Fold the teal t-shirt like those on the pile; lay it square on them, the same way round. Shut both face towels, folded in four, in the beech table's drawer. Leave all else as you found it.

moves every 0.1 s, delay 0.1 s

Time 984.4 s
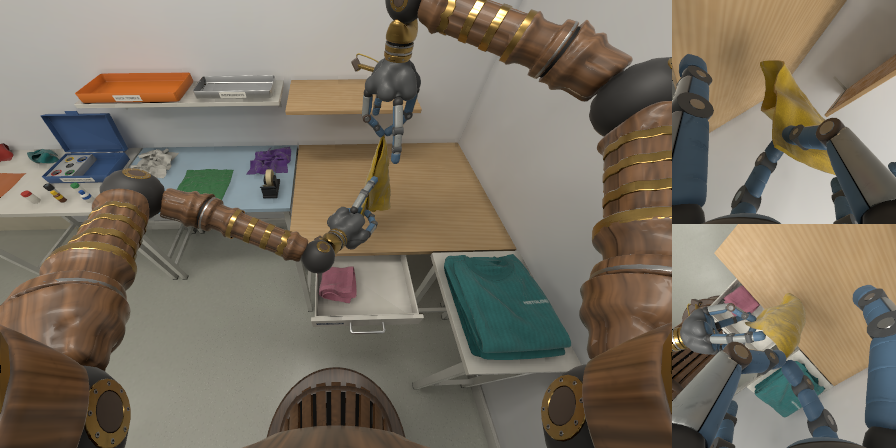C552 R534596407500600500599500511000t500490674i615500677m501508673r384500677e612543340 L524656384549535580415500552000t500510675i624500674m500491674r384500677e394592341 E500552

R498500498500491500500 L489498500499502502500
R498500498500491500500e497501502 L489498500499503502500
R498501499501491500500 L489498500499503502500
R498501499501491500500 L488498500499503502500
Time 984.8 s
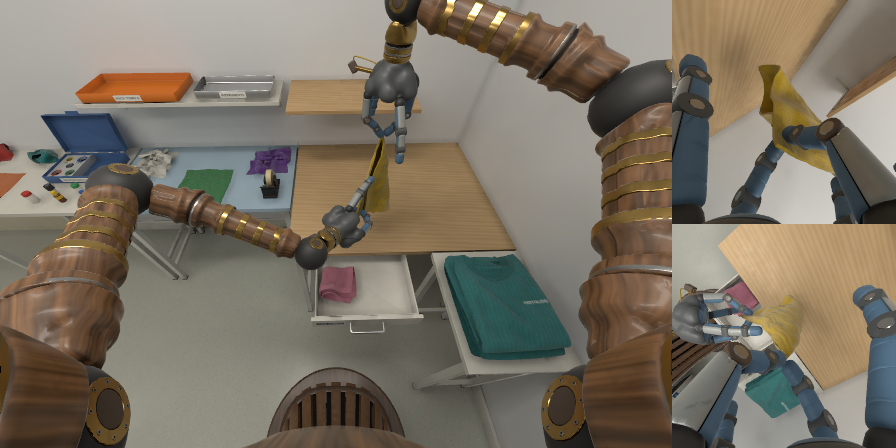C552 R534597407500600500597500523000t500490674i615500677m501508673r384500677e612543340 L520656385551537578417498555000t500510675i624500674m500491674r384500677e390588340 E500552

R499501498500491501500 L488499500499503502500
R499501498500490501500 L489498500499503502500
R499501499500490500500 L489498500499503503500
R498501499501490500500 L489497500499503503500
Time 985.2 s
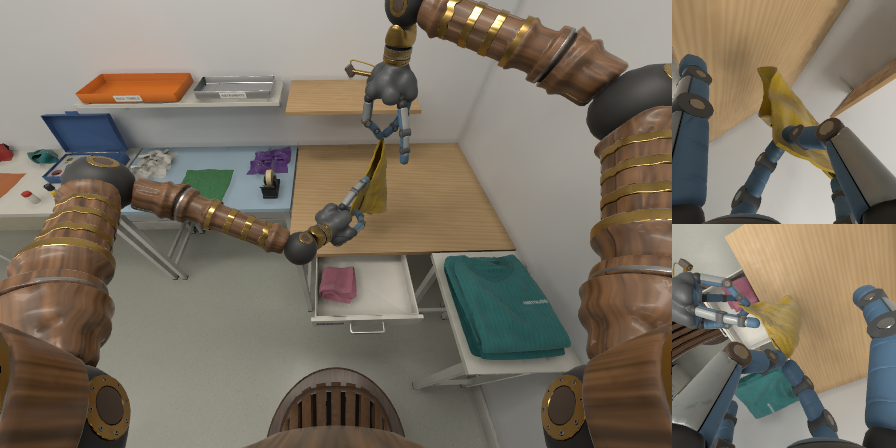C552 R533598407499600501593500537000t500490674i615500677m501508673r384500677e613545340 L515656385553540575419496559000t500510675i624500674m500491674r384500677e385582338 E500552

R498501499501489500500 L489497500499503503500e493480499
R499501498501489500500 L488498500498504503500e493479498
R499501498500489500500e497501502 L488498501498504503500e492481497
R498501498500488500500 L489498501499503502500e493483497
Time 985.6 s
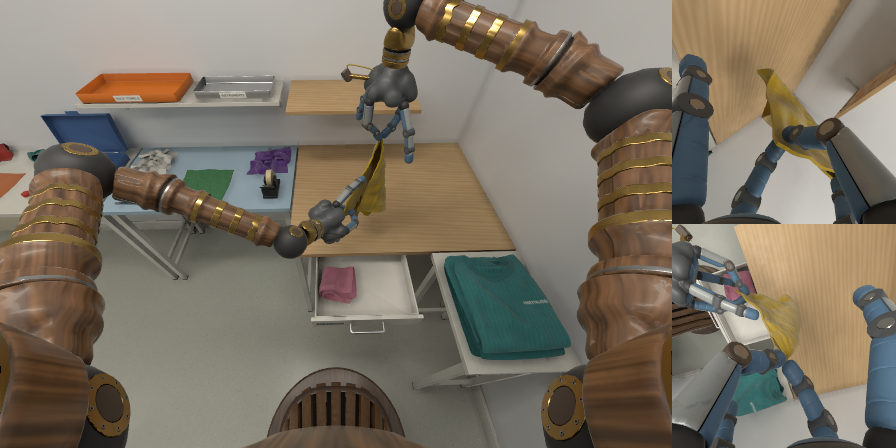C552 R533598407499600502585500552000t500490674i615500677m502509673r384500677e613546340 L510655385554544571423494563000t500510675i624500674m500491674r384500677e381574337 E500552

R498501499501488500500 L490498500499503502500e493484497
R498502499501488500500 L489498501499503503500
R499502498500487500500 L490497501499503503500
R499502498500487500500 L490497501499503502500
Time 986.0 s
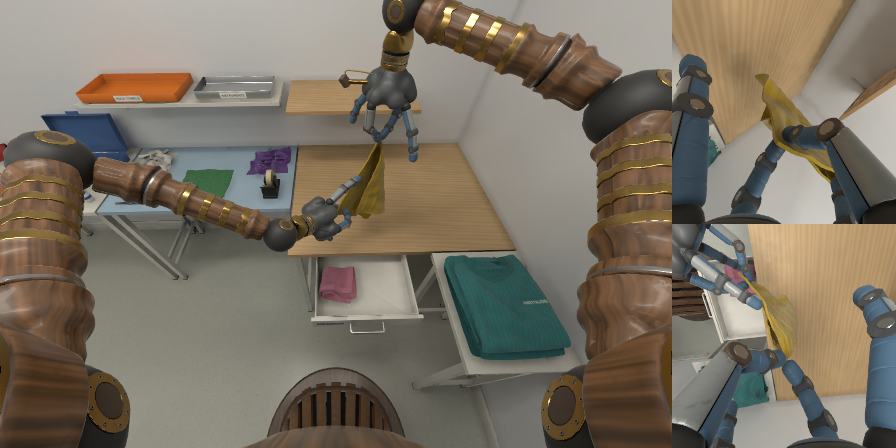C552 R532600407499600502574499567000t500490674i615500677m502509673r384500677e613547340 L505655386556547568426492567000t500510675i624500674m500491674r384500677e377567336 E500552

R499502498501487500500 L491498500499503502500
R498502498501487499500 L490498501499503503500
R498503498501487499500 L490498501499503503500
R498503498500487500500e498502501 L490497501499503502500
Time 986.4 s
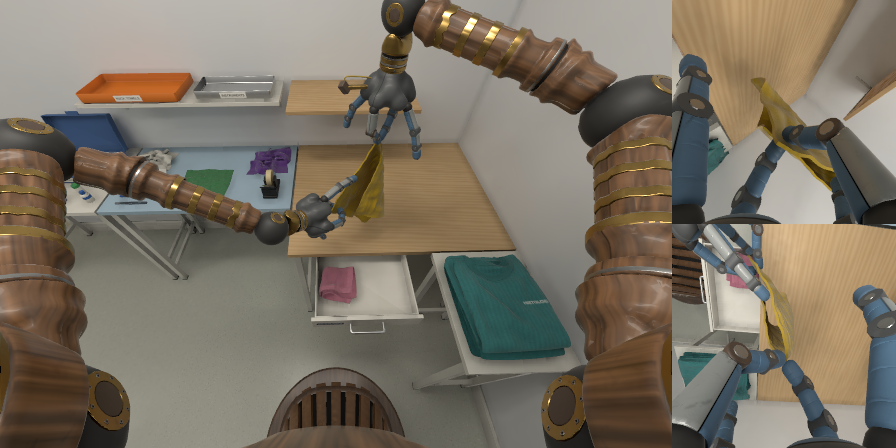C552 R531601407499600503559498581000t500490674i615500677m502509673r384500677e613549341 L501654387557550565429490570000t500510675i624500674m500491674r384500677e375560334 E500552

R499503498500487500500 L491498501499503502500
R499502499501487500500 L490498501499503503500
R498503499501486500500 L490497501498504503500
R498503498500486500500 L490497501498504503500
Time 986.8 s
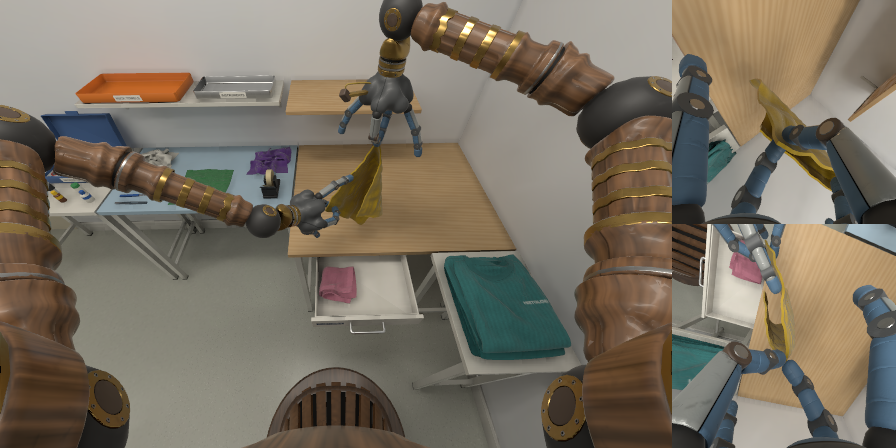C552 R531603407499600503541498591000t500490674i615500677m502509673r384500677e613549341 L497654387558553561433489573000t500510675i624500674m500491674r384500677e373554332 E500552

R498503498500486500500 L490497501499503503500
R499502499501487499500 L490497501499503503500
R499501498501492499500 L494498501
hold
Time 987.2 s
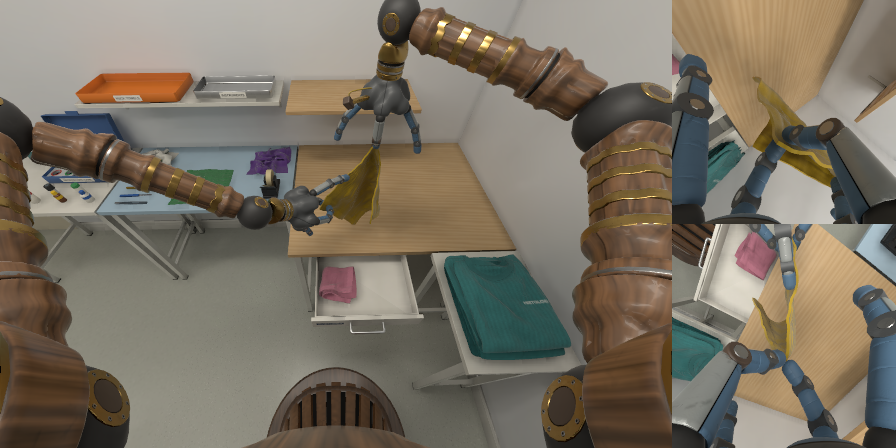C552 R530604406499600503521497598000t500490674i615500677m502509673r384500677e613551341 L492653388559557557437488577000t500510675i624500674m500491674r384500677e372546330 E500552

hold
hold
hold
hold
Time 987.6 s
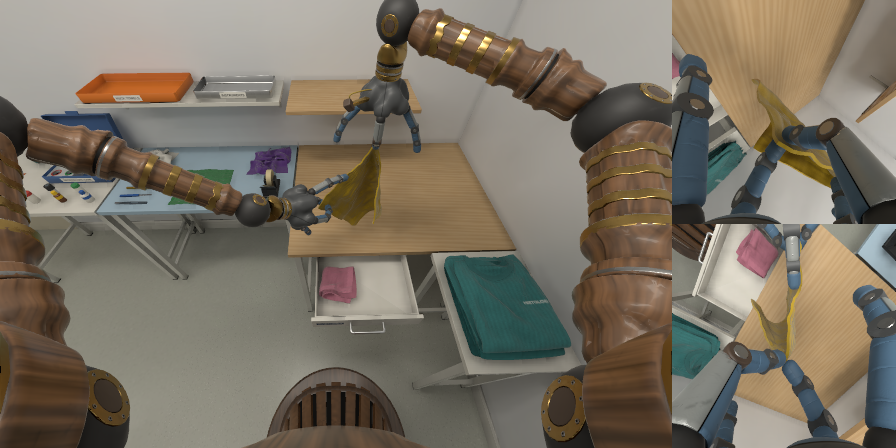C552 R530604406499600504519497598000t500490674i615500677m502509673r384500677e613552341 L492653388559558557438488577000t500510675i624500674m500491674r384500677e372546330 E500552

L501499498
hold
L501500499
hold
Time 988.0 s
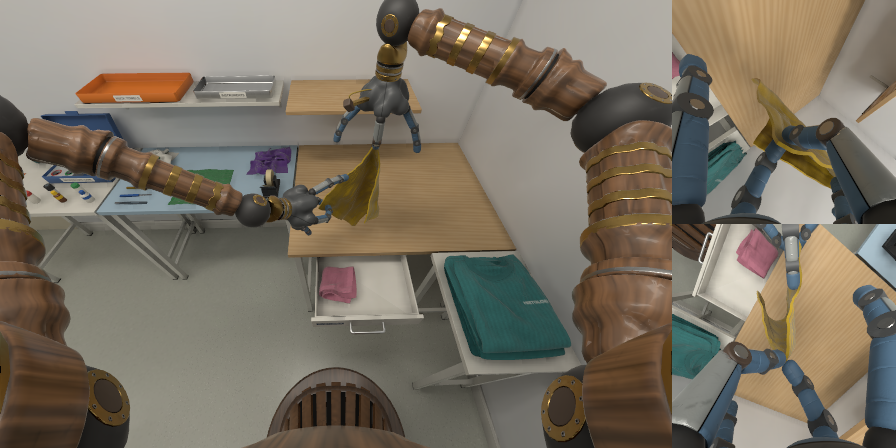C552 R530604406499600504519497598000t500490674i615500677m502509673r384500677e613552341 L492653388559558557438488577000t500510675i624500674m500491674r384500677e372546330 E500552

L501499499
R500499499500499500500 L500499499
R500501499500494500500e498501501 L497498500500502501500
R499503498500489500500 L492497500499503502500
